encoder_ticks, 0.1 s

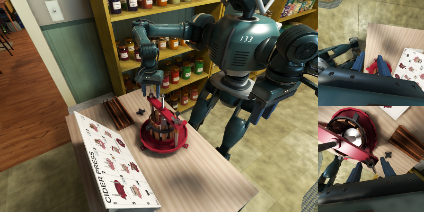R joints 97 40 -93 102 -84 91 -152, 456 -160 974, 0 -1 -100, 56 -83 1, 53. L joints 113 59 -88 109 -71 106 -54, 401 269 1096, 0 0 -100, 96 -28 0, 37. Torso joints 370. Base. Camera 828 327 1438, -49 -57 -66, -74 67 -4
3154,2506,995,3214,1087,3085,319,53,3334,2720,1042,3286,1236,3257,1436,37,370,0,0,2048

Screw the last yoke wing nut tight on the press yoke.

3154,2506,995,3214,1087,3085,318,13,3334,2720,1042,3286,1236,3257,1436,37,370,0,0,2048
